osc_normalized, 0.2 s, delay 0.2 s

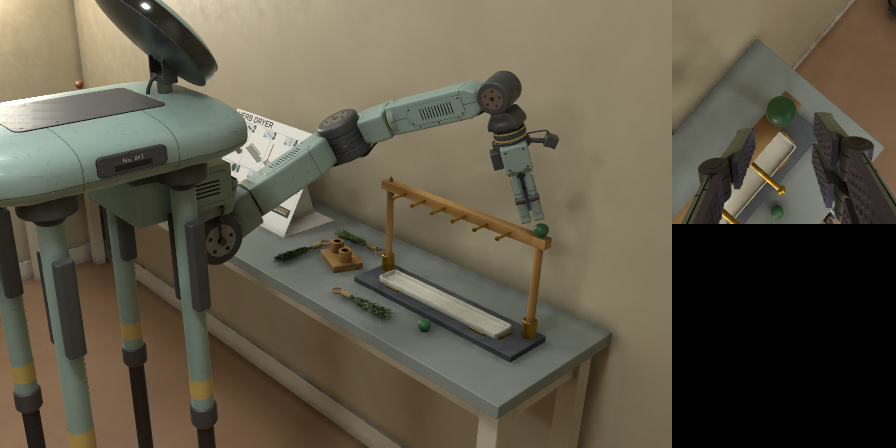R 712 -433 315, 23 -24 -94, -76 -65 -2, 45. Base. Camera -527 -1239 892, 61 69 -40, 75 -66 1

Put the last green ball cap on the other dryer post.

[-0.223, 0.158, -0.146, -0.030, -0.039, 0.046, 0.23, 0.000, 0.000, 0.000]
